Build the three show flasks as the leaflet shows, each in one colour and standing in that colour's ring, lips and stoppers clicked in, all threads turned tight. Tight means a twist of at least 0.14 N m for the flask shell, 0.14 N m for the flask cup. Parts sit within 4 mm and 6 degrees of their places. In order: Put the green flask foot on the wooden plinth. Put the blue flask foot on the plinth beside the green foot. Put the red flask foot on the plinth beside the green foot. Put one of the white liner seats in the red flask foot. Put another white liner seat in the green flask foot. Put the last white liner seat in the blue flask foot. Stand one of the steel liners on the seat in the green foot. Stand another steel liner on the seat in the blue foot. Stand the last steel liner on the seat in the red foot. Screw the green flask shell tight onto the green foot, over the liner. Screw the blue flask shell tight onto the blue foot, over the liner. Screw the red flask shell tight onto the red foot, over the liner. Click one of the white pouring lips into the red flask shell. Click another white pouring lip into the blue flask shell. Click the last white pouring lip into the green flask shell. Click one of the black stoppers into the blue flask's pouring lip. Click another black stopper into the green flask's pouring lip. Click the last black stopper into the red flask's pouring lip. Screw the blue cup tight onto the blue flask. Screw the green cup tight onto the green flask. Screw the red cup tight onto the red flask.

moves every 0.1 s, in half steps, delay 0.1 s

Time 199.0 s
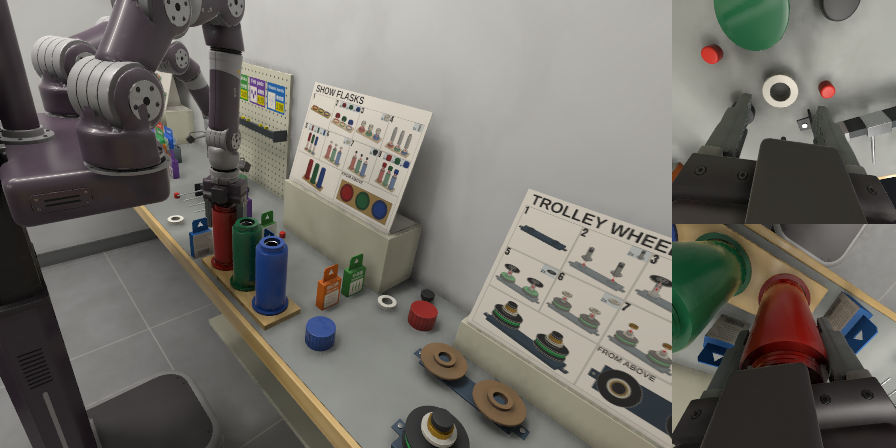C527 R444618461500600501401500515070e443491458 L400633589500600500518500402068e384527543

R500500496498454500500
R500500496500412500500
R500498498500390500500
R500498498500386500500
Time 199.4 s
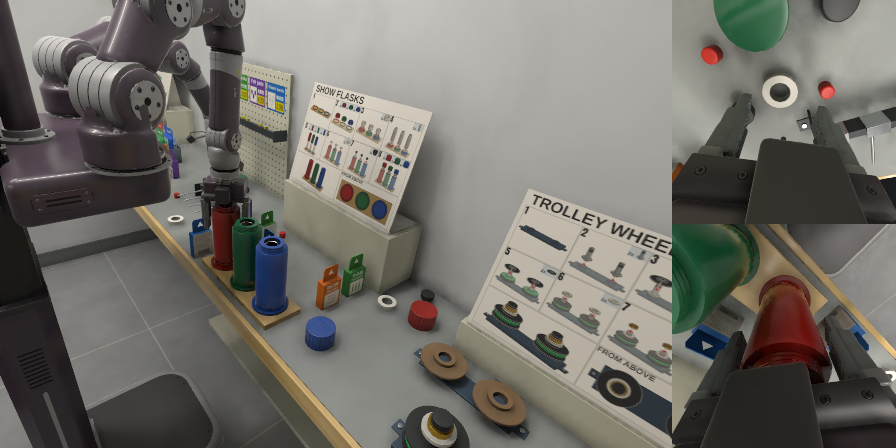C527 R444618460500600500401500483085e443491458 L401633589500600500518500402068e384527543

R500498498500386500500
R500498496500386500500
R500500498500386500500
R500500498500386500500
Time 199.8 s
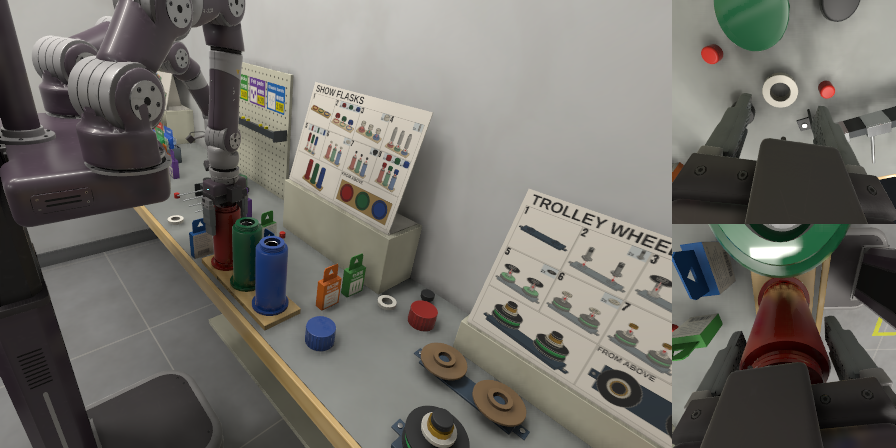C527 R444618461501600500446501416085e443491459 L401633589500600500518500402068e384527543

R500498498500384500500
R500498498500386502500
R500500496500386502500
R500500496500386500500
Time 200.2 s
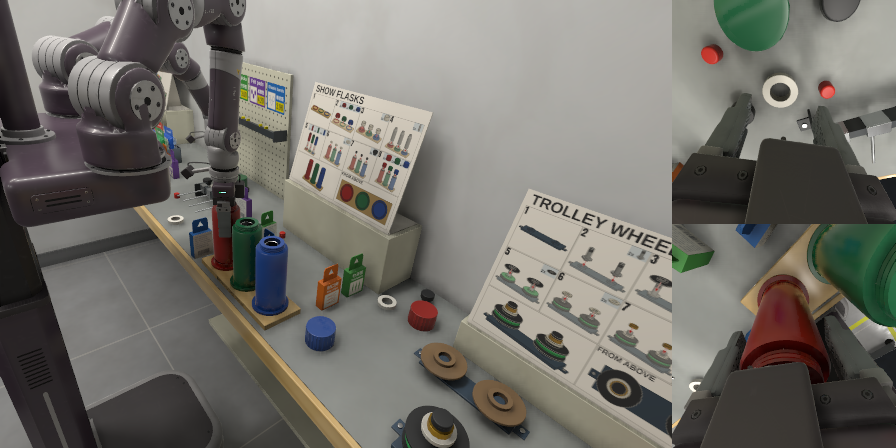C527 R444618461501600501527501404085e444491459 L401633589500600500518500402068e384527543

R500500498500386500500
R500498498500386500500
R500498498500386500500
R500498496502386500500
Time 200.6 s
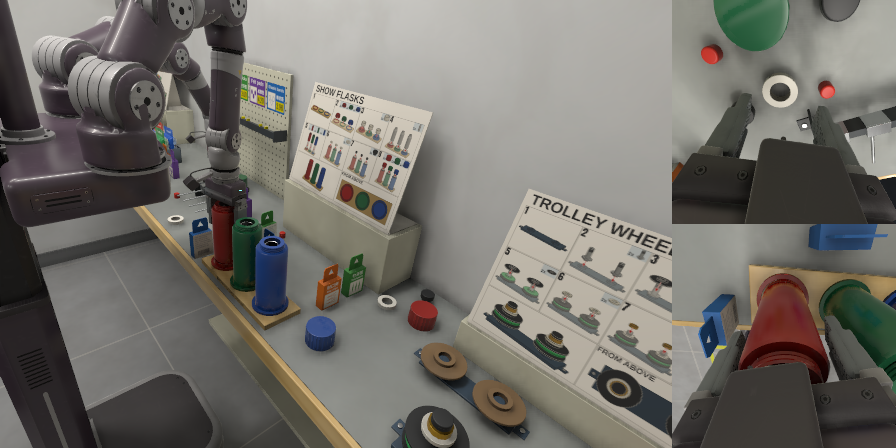C527 R444618461500600501589500455085e444491459 L401633589500600500518500402068e384527543

R500500498502388500500
R500500498500388500500
R500500496500386500500
R500498498500386500500e498500498
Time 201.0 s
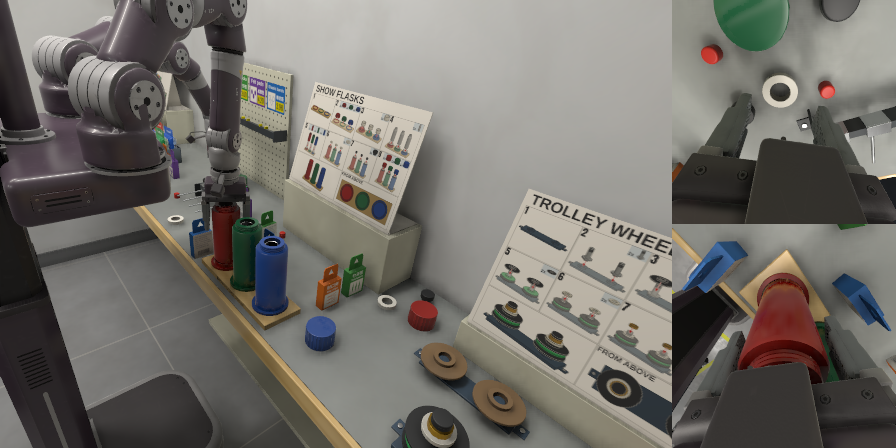C527 R444618461500600501593500535085e444491458 L401633589500600500518500402068e384527543

R500498496500386500500
R500498498500386500500
R500498498502386500500e496500494
R500498498502386500500
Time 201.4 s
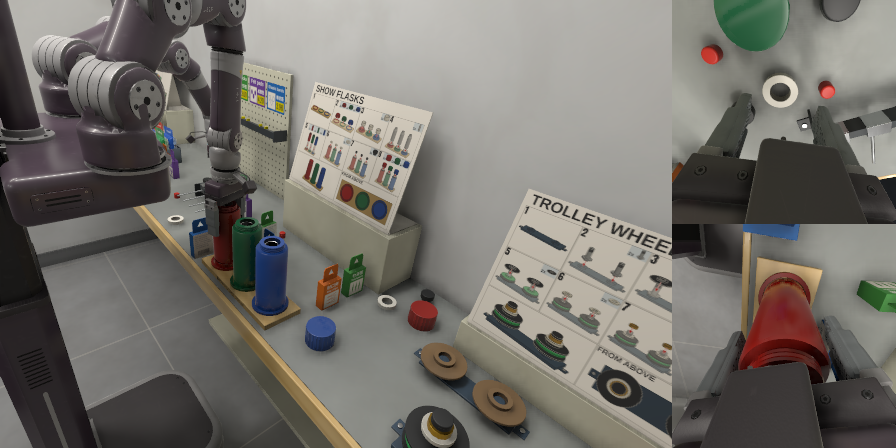C527 R445618461499600500536500593085e444491457 L401633589500600500518500402068e384527543

R500500496500386500500
R500500496500388500500
R500498498502388500500
R500498498502394500500
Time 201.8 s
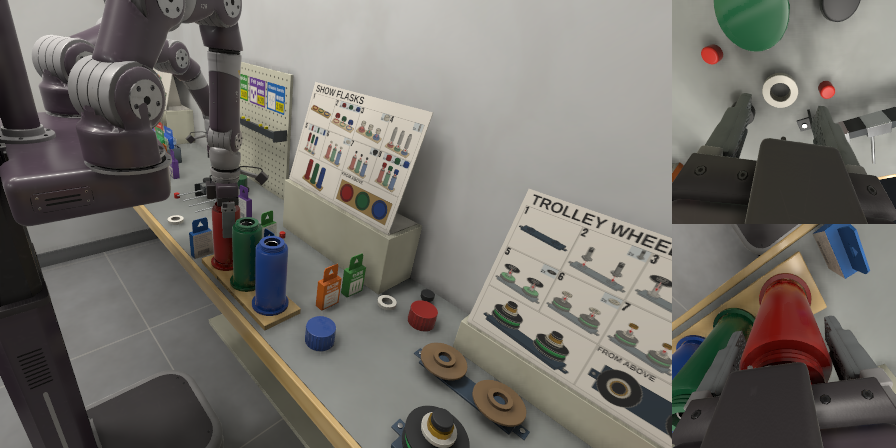C527 R444618461499600500455500590085e442491454 L401634589500600500518500402068e384527543

R500498496500432500500
hold
R500500498500498500500
hold
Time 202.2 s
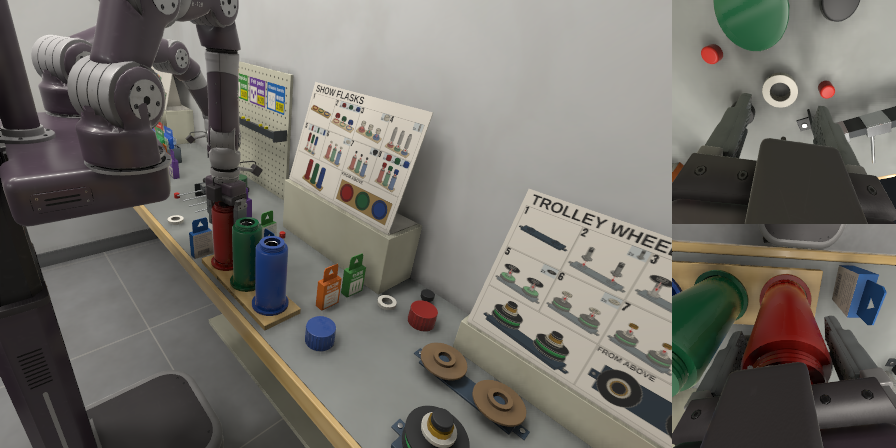C527 R444618460500600500417500556085e441491452 L401633589500600500518500402068e384527543

R500498498500508500473
R500498496500546500500
R498500496500590500500
R498500496500610500500
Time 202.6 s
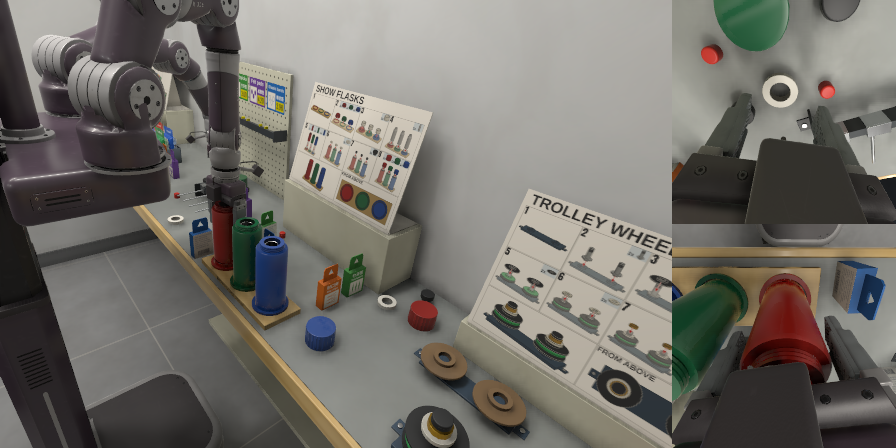C527 R445618461500600500425500566085e442491453 L401633589500600500518500402068e384527543

R500498498500614498500
R500498498500614498500
R502500496500614498500
R502504496500612500500
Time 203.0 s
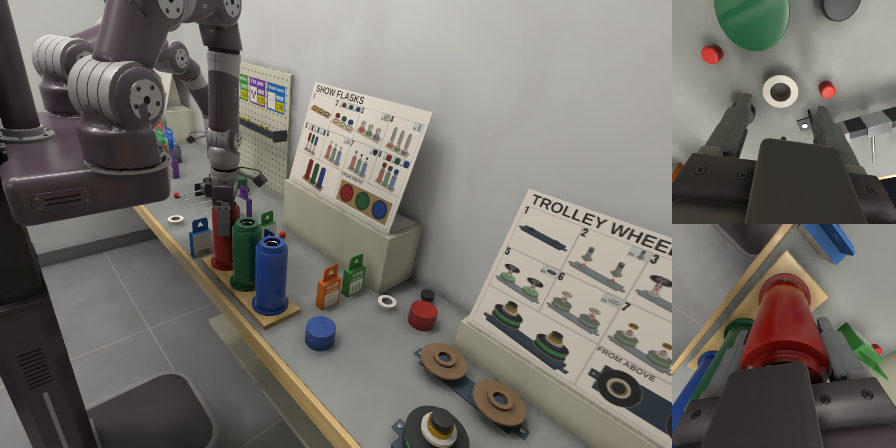C527 R444618461500600500498499600070e442491455 L400634589500600500518500402068e384527543

R502508496500612500500
R500510496500614500500
R500510496502614500500
R500508496500612502500
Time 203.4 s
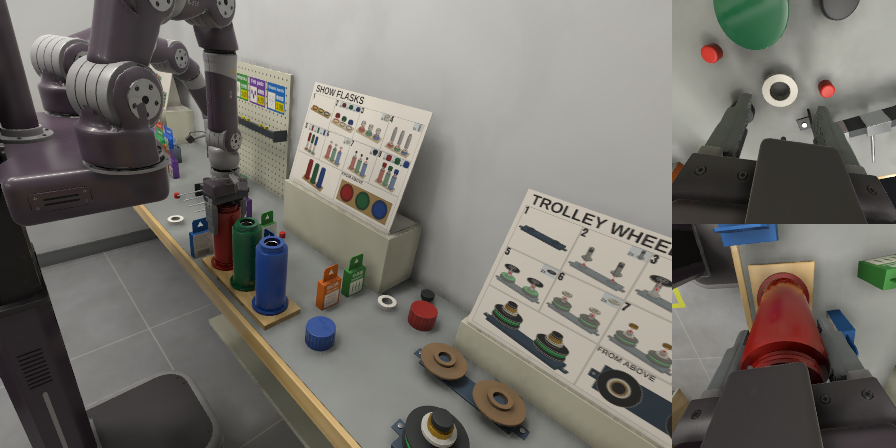C527 R444618461500600501573499569070e441492451 L400633589500600500518500402068e384527543

R500508496500614500500
R500508496500614500500
R500508496500612500500
R502506494500612500500
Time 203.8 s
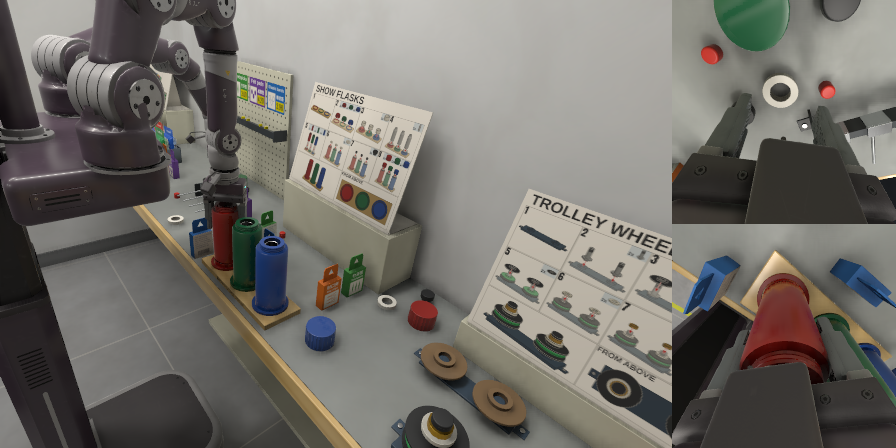C527 R444618461500600501600500492070e441492451 L401634589500600500518500402068e384527543

R502506494500614500500
R500508494498614500500
R500508496498614498500
R500508494498612498500
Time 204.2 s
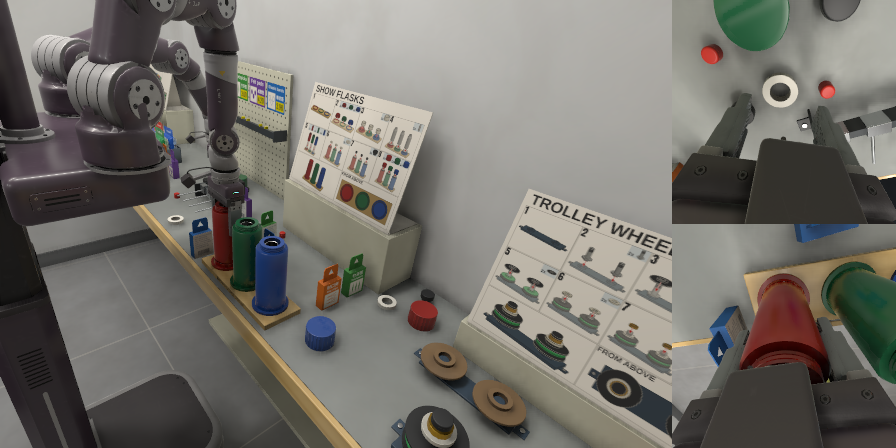C527 R444618461500600501561501421070e441492451 L401633589500600500518500402068e384527543

R502506494500612500500
R502506494498614498500
R500508494498614498500
R500508494498612498500
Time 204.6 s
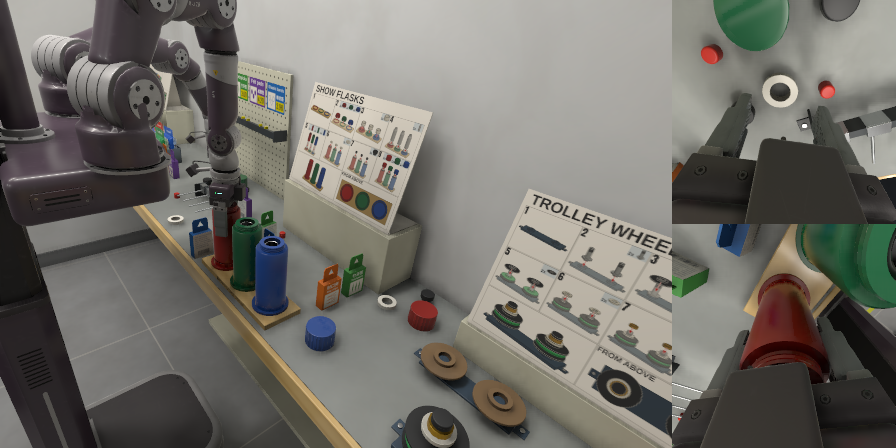C527 R444618461500600501483501401070e441492451 L401633589500600500518500402068e384527543

R500508494498612500500
R500508494498614500500
R500508494498614500500
R500508494498614500500
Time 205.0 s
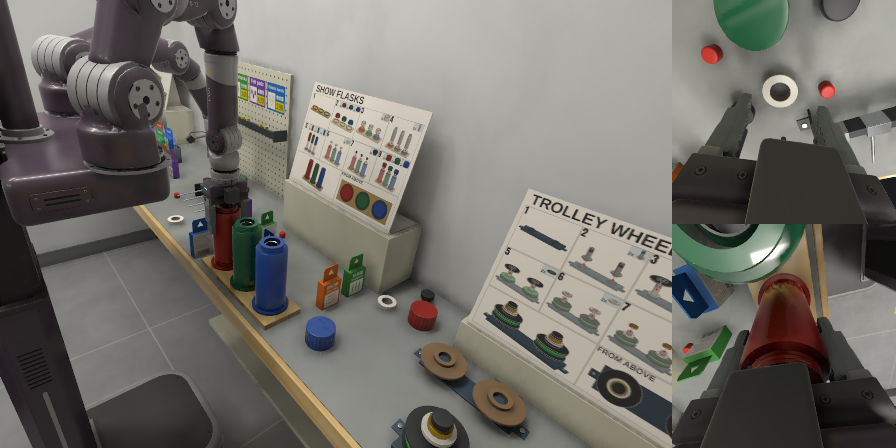C527 R444619461500600501416501446070e441492451 L401633589500600500518500402068e384527543

R500508494498604500500
R500508494498566500500
R500506494498526500500
hold
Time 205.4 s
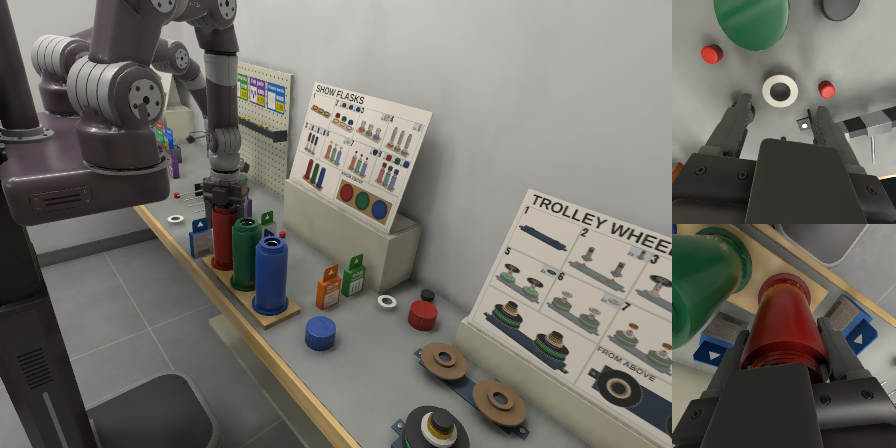C527 R445619461500600501401500513070e441492451 L401633589500600500518500402068e384527543

hold
R500504494498498500514 L498526500
R500500494498490500500 L496554502
R500498498498454500500 L496564502
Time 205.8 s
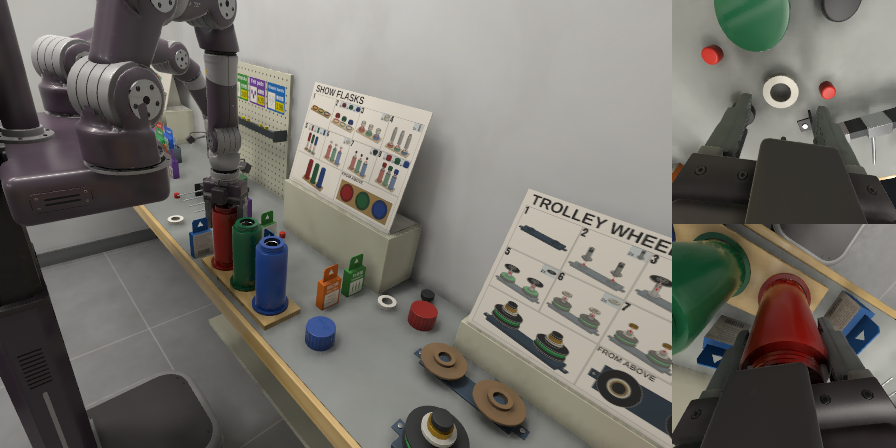C527 R445619461500600500401500516084e441493451 L400635589500600500518500402068e384529543

R498498498500416500500 L498552502
R498500496500398500500 L498530500
R500500496500394500500
R500498496500392500500
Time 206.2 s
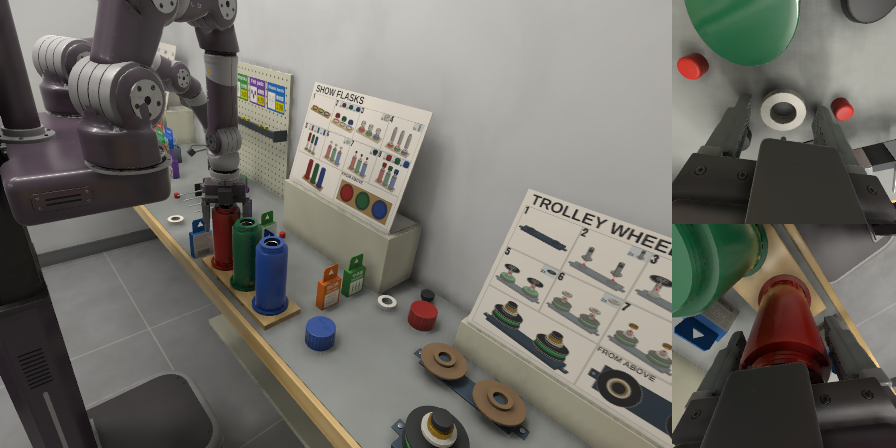C527 R444619461501600500406501466084e441492452 L400647590500600499518500402068e383541543

R500500496500394502500
R500500498500394500500
R500500498500396500500
R500498498500394500500
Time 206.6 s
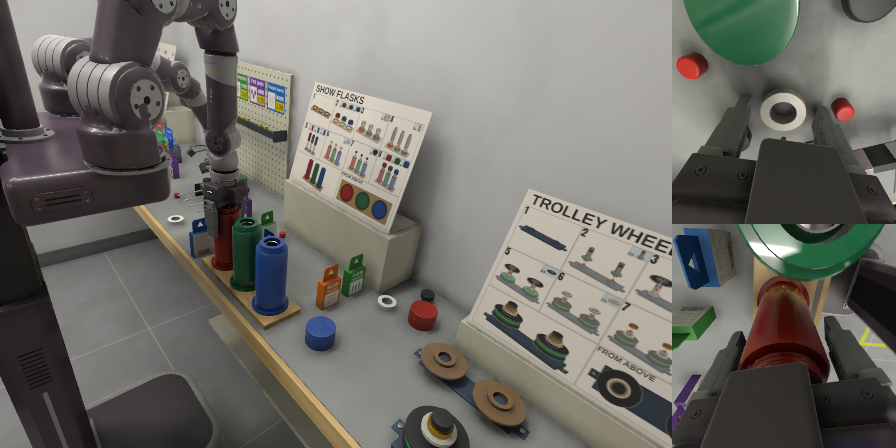C527 R445619461501600500458500409084e441493452 L400647590500600500518500402068e383541543

R500498496500396500500 L500498496
R500500496500396500500
R500500496500396500500
R500500496500394500500
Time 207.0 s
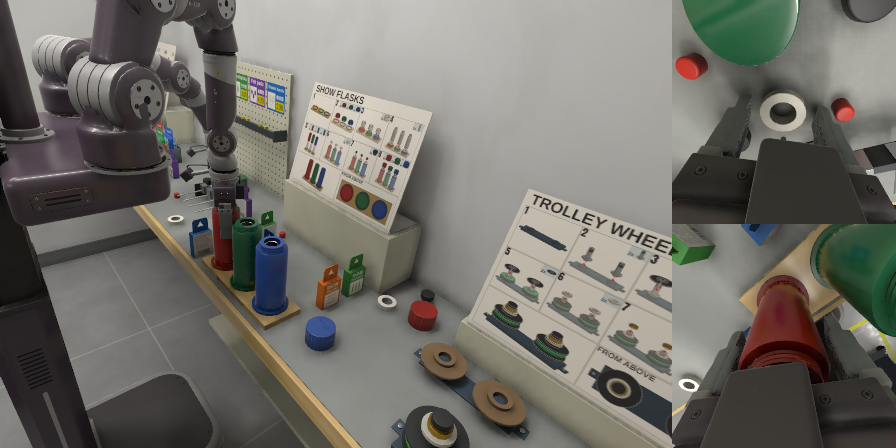C527 R445619461501600501533500406084e440492451 L400647590500600500518500402068e383541543

R500498498500394500500
R500500498500394500500
R500500498500396500500
R500500496500396500500
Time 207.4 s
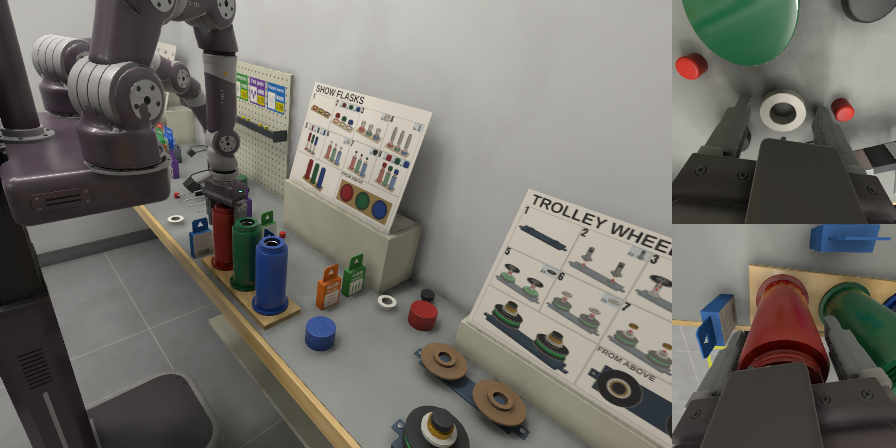C527 R445619461501600501590500457084e440492451 L400647590500600500518500402068e383541543

R498498496500396500500
R498498496500394500500
R500500498502394500500
R500500496502396500500
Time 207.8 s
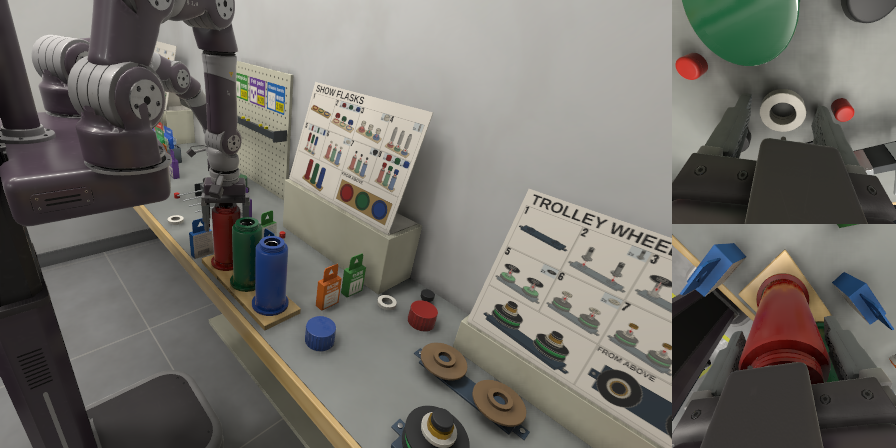C527 R444619461500600501595499533084e440493449 L400647590500600500518500402068e383541543

R500500496500396502500
R500500498500394502500
R500500500500394502500
R500498498500396500500
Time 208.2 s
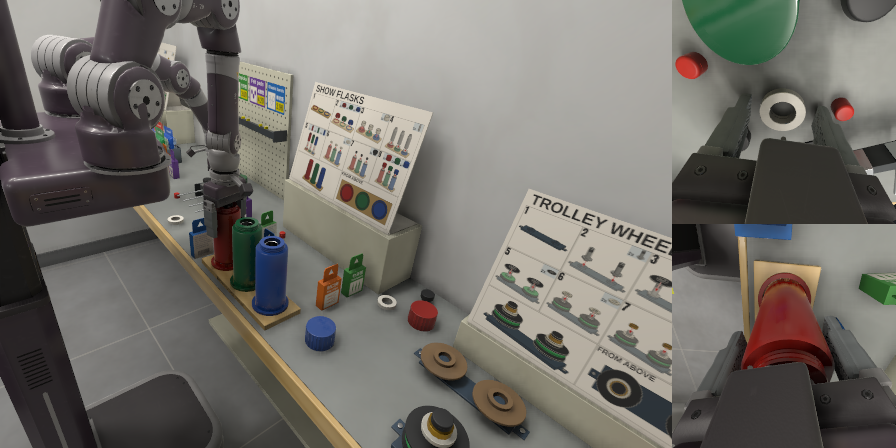C527 R444619461499600501544499590084e442492453 L400647590500600500518500402068e383541543

R500498494502396500500
R500498496502394500500
R500500496500394500500e500502504
R500500498500396500500e498502506
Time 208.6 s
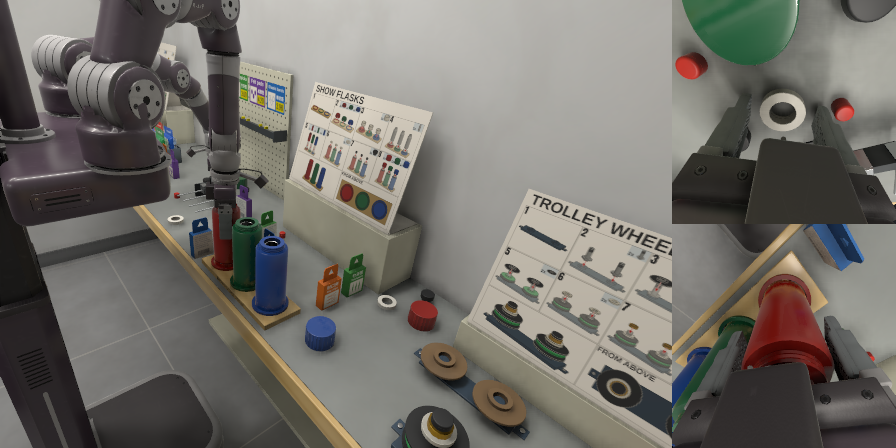C527 R444619460499600501469499595084e442492452 L400647590500600500518500402068e383540543

R500500498500402500500e498502502
R500498498502438500500e498502500
R500498496502478500500e500500500
hold
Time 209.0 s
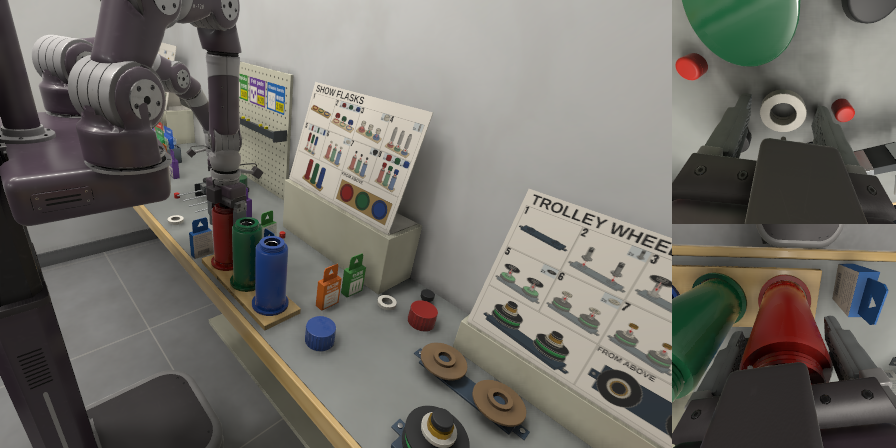C527 R444619461499600500417499556084e442493453 L400647590500600500518500402068e383541543

Re504502506
R500498498500500500500
hold
Re504502508
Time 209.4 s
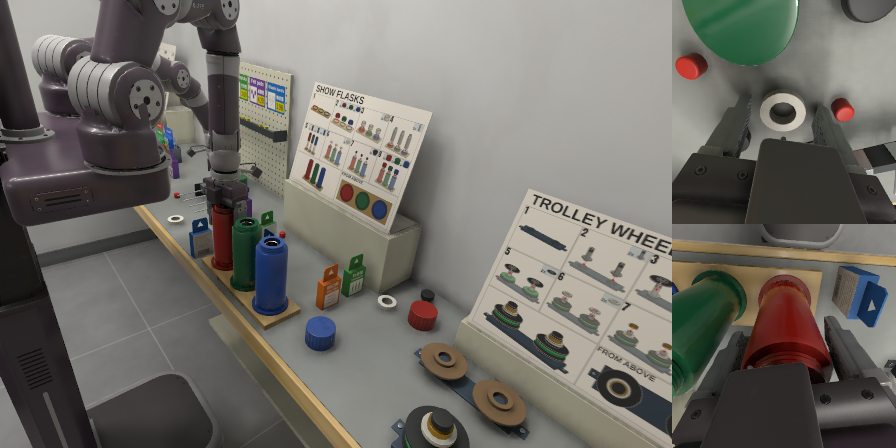C527 R444619461499600500417499555084e442492453 L400647590500600500518500402068e383541543

Re500502508
Re484508467
R500500498e484508463
Re482508463
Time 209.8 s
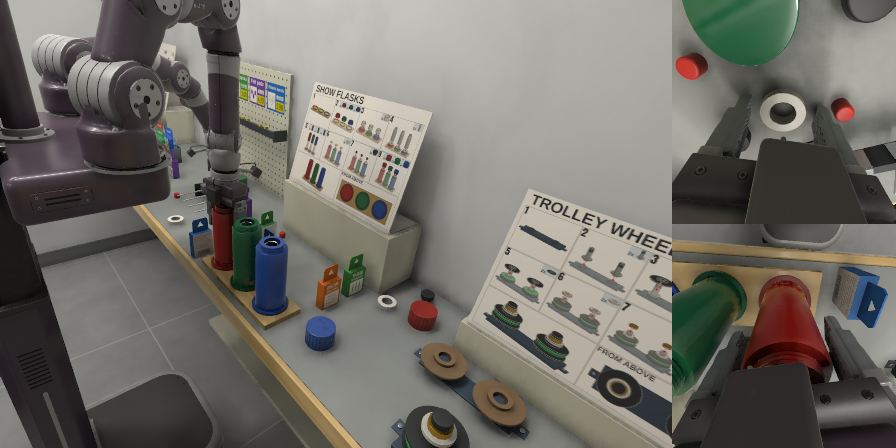C527 R444619461499600500417499555084e442492453 L400647590500600500518500402068e383541543

hold
hold
R500500498500500500473
hold
R500498496500508498500
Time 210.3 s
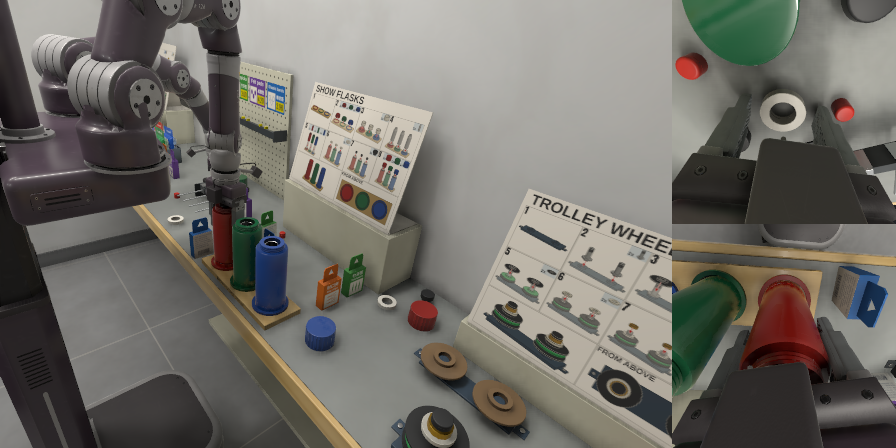C527 R444619461499600500417499555070e442492453 L400647590500600500518500402068e383541543

R500502496500546498500
R500506496500586498500
R502512496500608498500
R502514496498612498500
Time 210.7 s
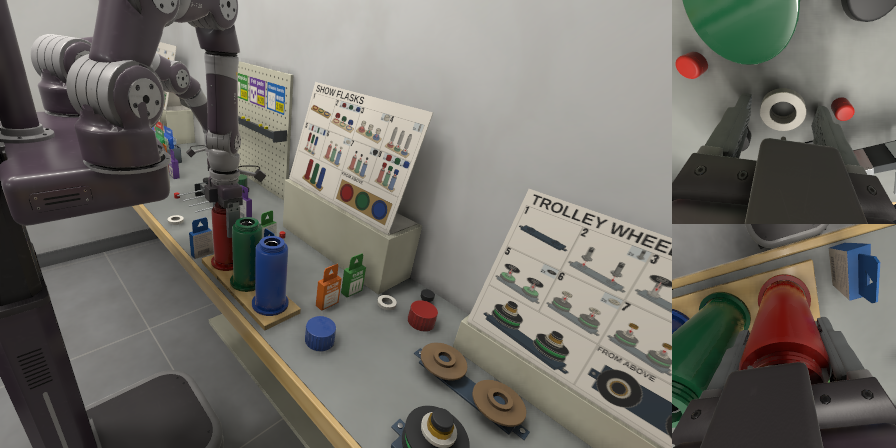C527 R444619461500600501446500584070e441493452 L400647590500600500518500402068e383541543

R502514496496612500500
R502514496498612500500
R502514492500612498500
R500516492498614498500
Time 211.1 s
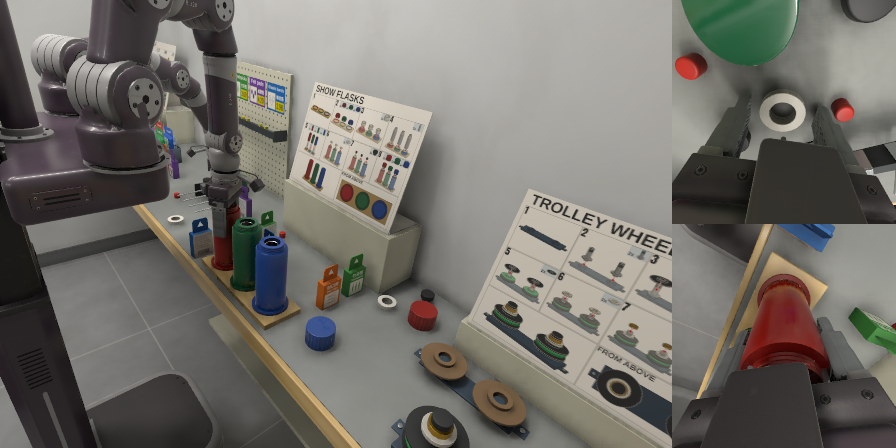C527 R444619461499600500524500597070e440493449 L400647590500600500518500402068e383541543

R500516492496612498500
R500518492496612498500
R500518492496612498500
R500518492496612500500
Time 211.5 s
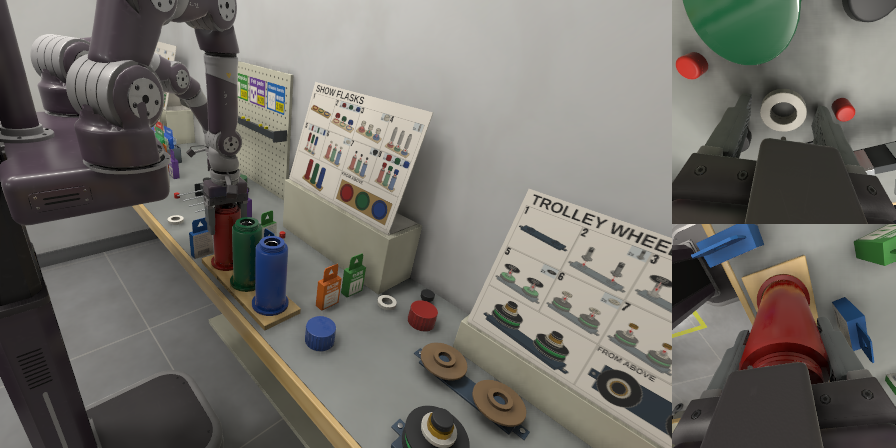C527 R444619461500600500587500549070e441493452 L400647590500600500518500402068e383541543

R500516492496612500500
R500516492496612500500
R500518492496612500500
R500518492496612500500
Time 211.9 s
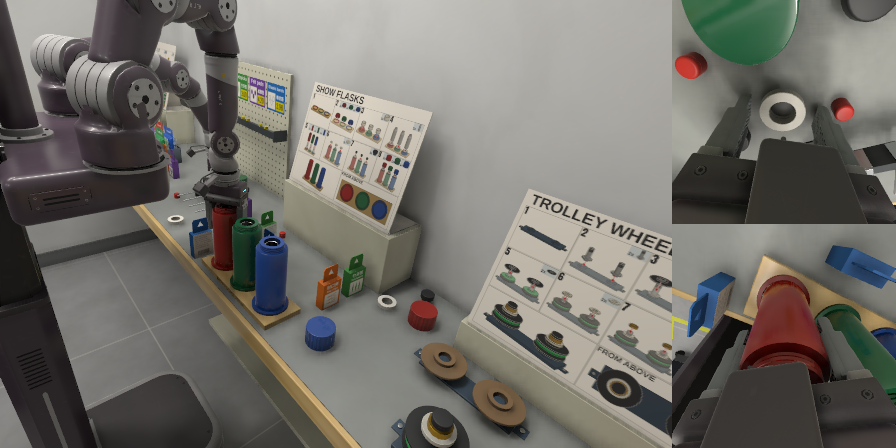C527 R445620461500600501595500470070e441493452 L400647590500600500518500402068e383541543

R498516492496612500500
R498516492496614500500
R498516492498612502500
R498518492498612502500
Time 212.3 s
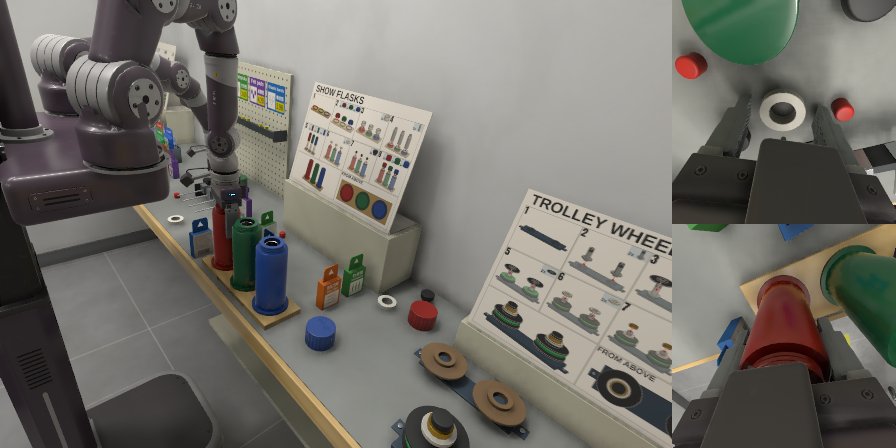C527 R445620461500600500543500410070e441493452 L400647590500600500518500402068e383541543

R498516494498612502500
R498516494498612502500
R498516494498612502500
R498516494498612502500
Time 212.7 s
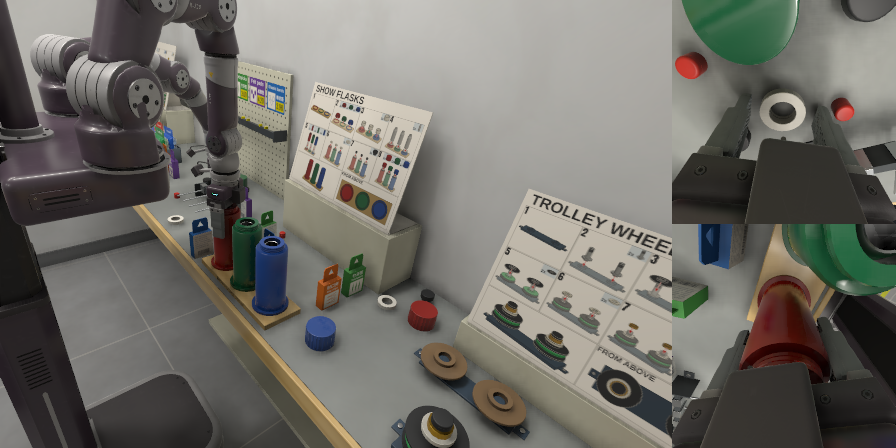C527 R445620461500600500465501406070e441494452 L400647590500600500518500402068e383541543

R498518494498614502500
R500518494498608500500
R500516494498570500500
hold
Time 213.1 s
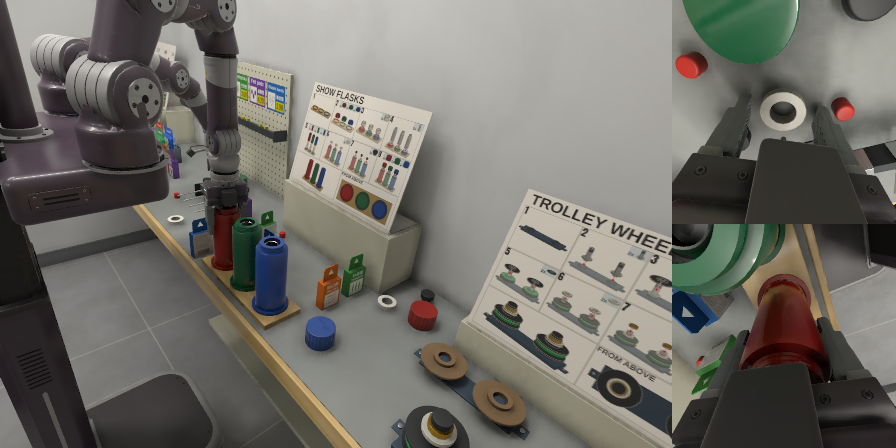C527 R444620461500600500410501457070e441494452 L400647590500600500518500402068e383541543

hold
hold
R500506494498502502514 L508472494500496500500
R500498492498494502500 L519448485500492500500
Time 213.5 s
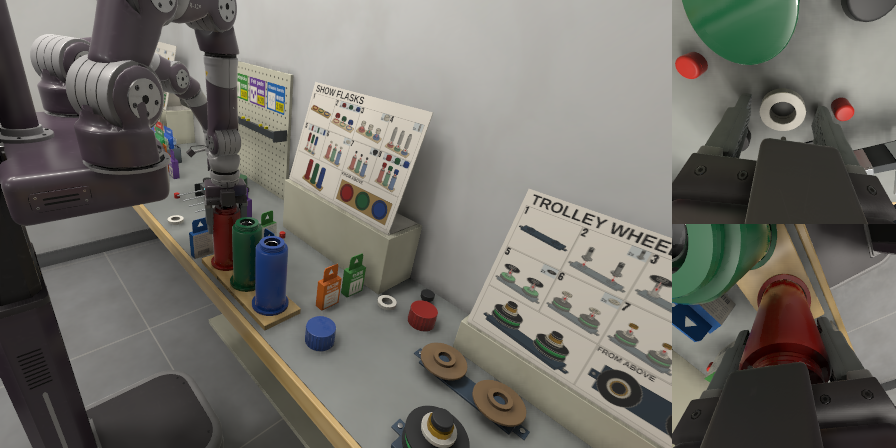C527 R444620461500600500408500461070e441494452 L400646590500600500518500402068e383541543

R500496494500456502500 L540438468500482500500
R500494496500412500500 L557444447500474502500
R498498496500390500500 L570456434500468502500
R498500496500388500500 L574472432498466500500
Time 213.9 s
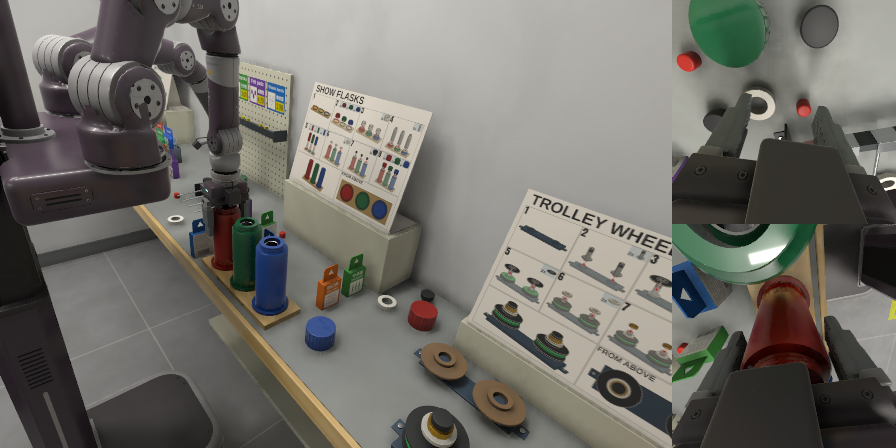C527 R445619461500600499432499427084e441493452 L409635583500600501532501405068e389527540

R500500498500388502500 L565490442498470500500
R500498498500386502500 L550504455498478500500
R500500496500386500500 L527506474500488498500
R500500498502388500500 L509502489500496498500
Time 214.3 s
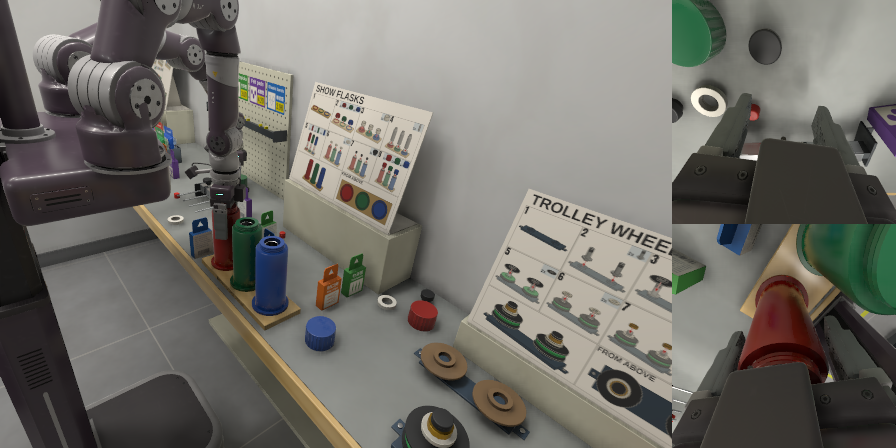C527 R444619461500600499509499400084e441493453 L422634572499600500550500413068e398523535

R498498498500390500500
R500498498500388500500
R500500496500388500500
R500500496500388502500
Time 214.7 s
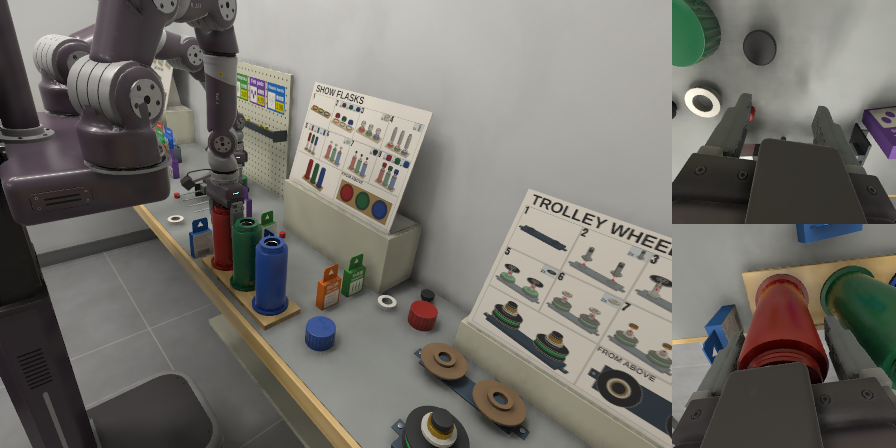C527 R444619461501600500580499440084e441493452 L422634572500600500550500414068e398523534

R500500498500388500500
R500500498500388500500
R500500498500388500500
R500494496500396500500
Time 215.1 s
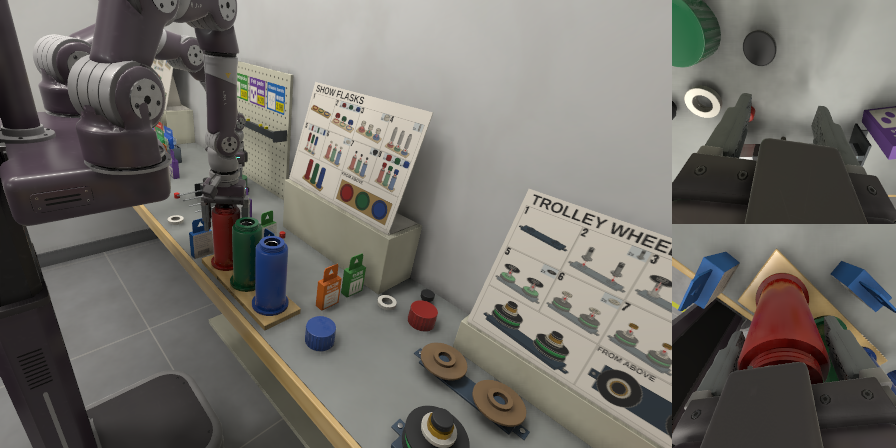C527 R444619461501600500598499518084e441493452 L422634572500600500550500413068e398523534

R500470496500434500500
R500444498
R500436498
R500440498
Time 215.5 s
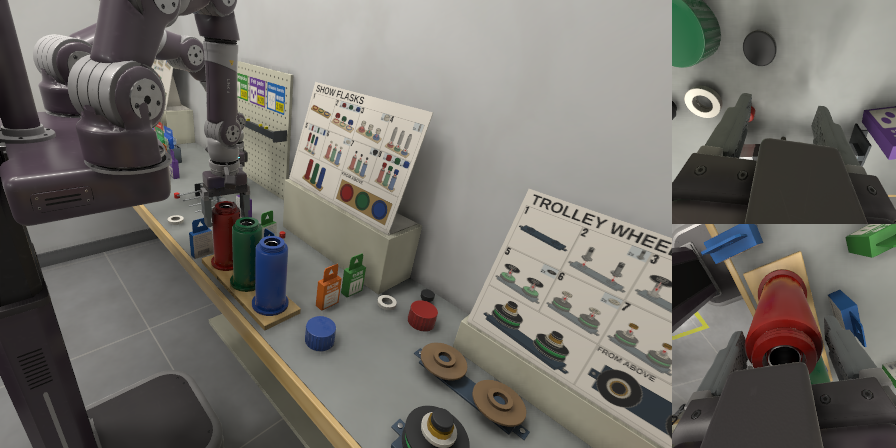C527 R445611461501600501583499555084e441487452 L422634572500600500550500413068e398523534

R502444498
R504446500498504502500
R506456500498506502500
R510468497500506500500
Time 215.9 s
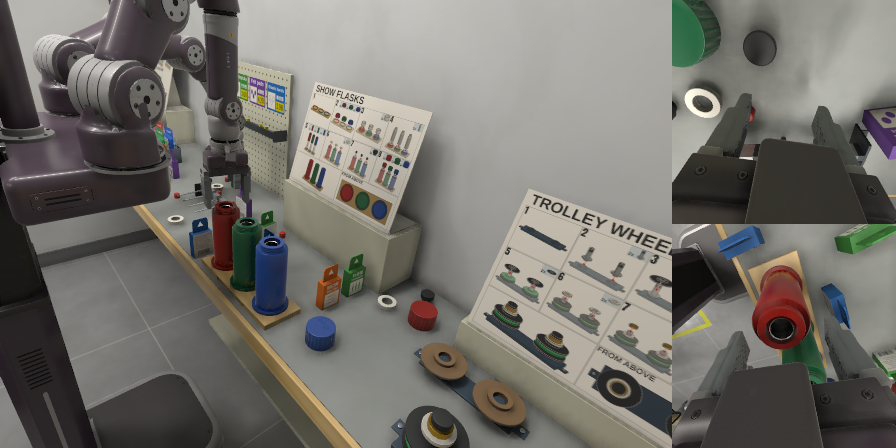C527 R445600461500600501584500555084e441475451 L422634572500600500550500413068e398523534

R514472497500508498500
R514472497498508498500
R514472497498506498500
R530472500500512500500
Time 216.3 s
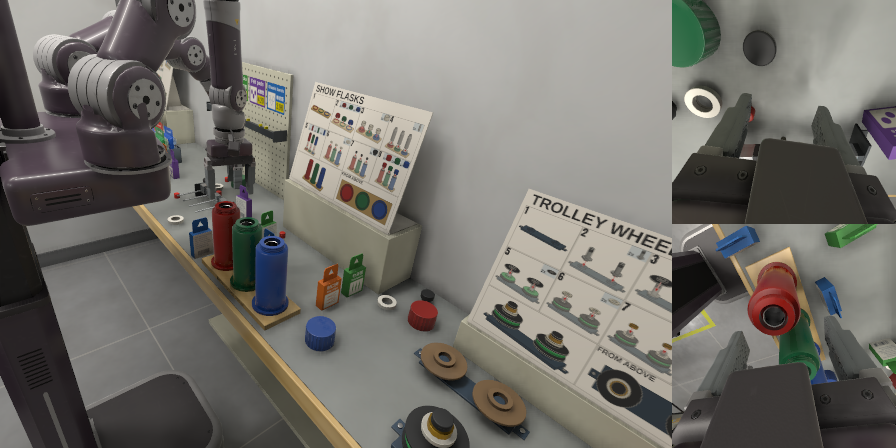C527 R448594461501600500586499551084e442469448 L422634572500600500550500413068e398523534

R562472505500524500500
R591474509500532500500 L500498498
R607478510500538500500
R611482512500540500500
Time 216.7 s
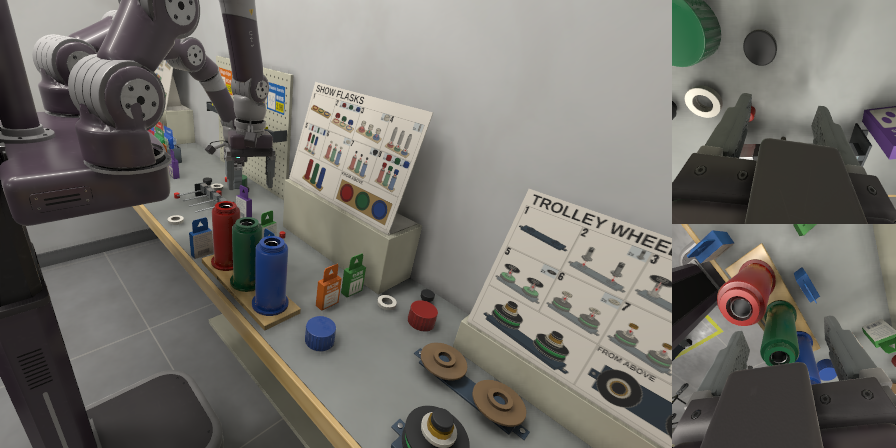C527 R462588463500600501594500535084e447466442 L422634572500600500550500414068e398523534

R613484512500540498500
R611486514500540498500
R611486512498540498500
R603488510500536498500
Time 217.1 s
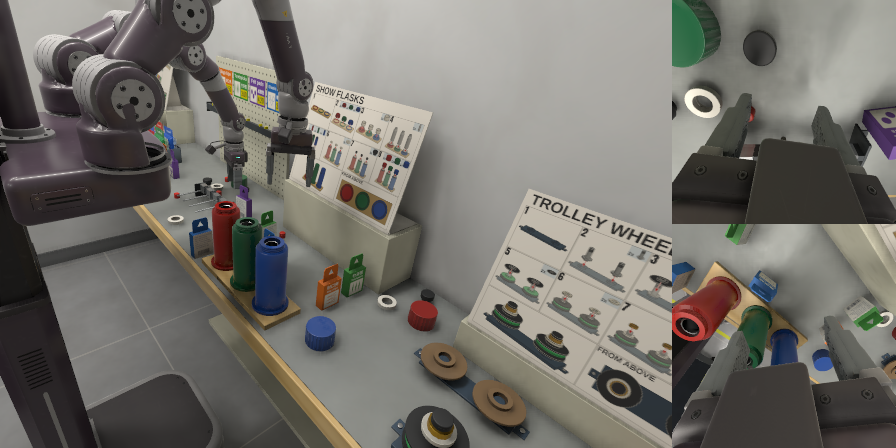C527 R486585466500600500600500507084e457469438 L422634572500600500550500413068e398523534

R583492507500528498500
R554496505500518498500
R524498503500510498500
hold
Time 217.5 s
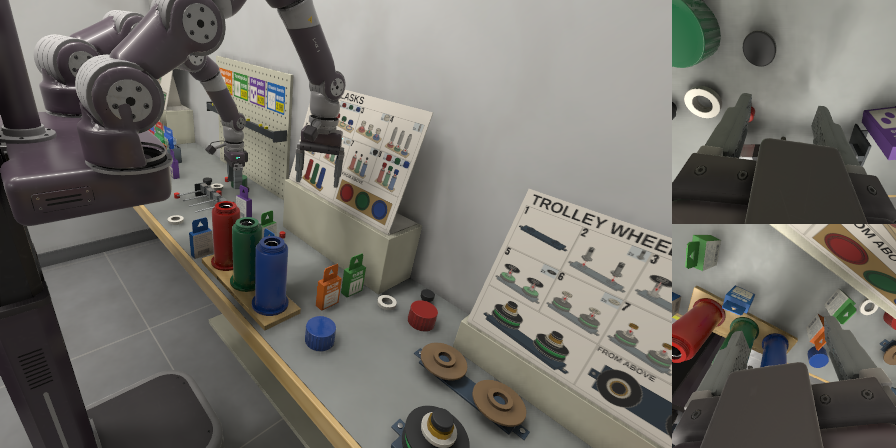C527 R501583467500600500599500489084e465474437 L422634572500600500550500413068e398523534

R498498498
hold
hold
hold
R498500500
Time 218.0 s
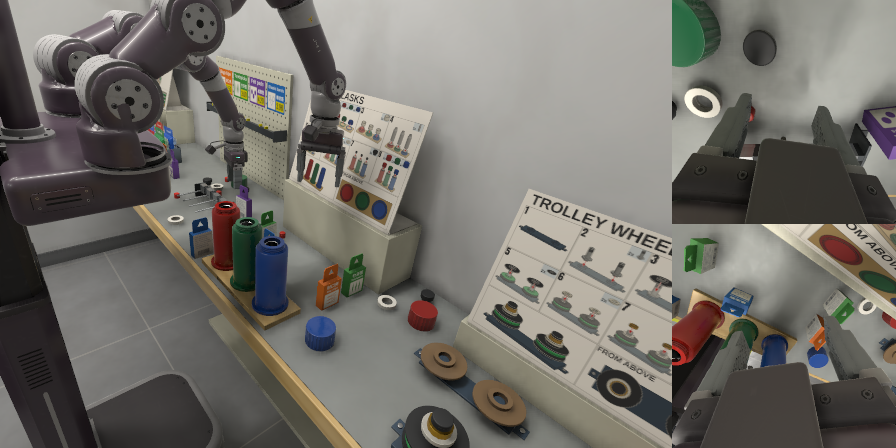C527 R501583467500600500599500489084e465474437 L422634572500600500550500413068e398523534

hold
R498498500
hold
hold
hold
